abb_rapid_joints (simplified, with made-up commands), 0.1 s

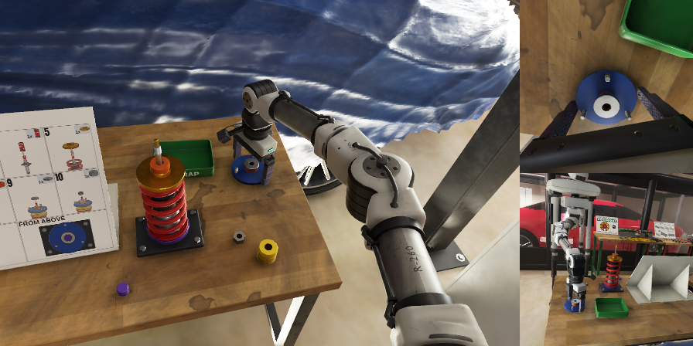R joints 32 85 -102 43 96 -78 84, 918 -124 756, 1 1 -100, 96 28 1, 107. Torso joints 606. Camera 321 185 1446, 60 -34 -73, -40 -91 10
MoveAbsJ [31.7,85.3,-102.3,42.7,96.5,-77.6,84.2], v10, fine, tool0;
g_MoveTo 106.8;
Set_torso [606.2];

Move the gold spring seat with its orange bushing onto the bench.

MoveAbsJ [33.0,87.5,-101.1,45.9,96.5,-79.6,85.8], v150, fine, tool0;
